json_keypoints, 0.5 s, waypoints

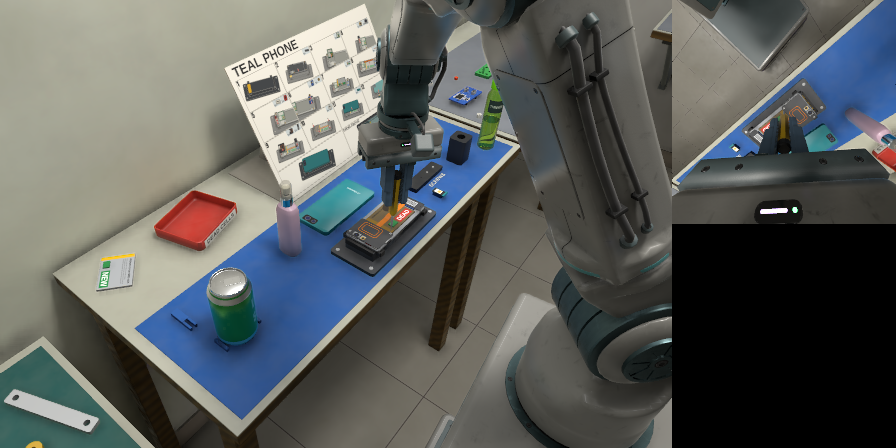R 389 -144 857, -1 1 -100, 66 75 1, 14. Base. Camera 120 431 1359, 41 -62 -67, -84 -55 0
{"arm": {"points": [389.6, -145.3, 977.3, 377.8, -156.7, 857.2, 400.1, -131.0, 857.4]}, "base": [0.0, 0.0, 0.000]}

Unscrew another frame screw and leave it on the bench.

{"arm": {"points": [389.5, -146.4, 973.2, 382.5, -152.5, 853.1, 395.6, -137.4, 853.3]}, "base": [0.1, 0.0, 0.000]}
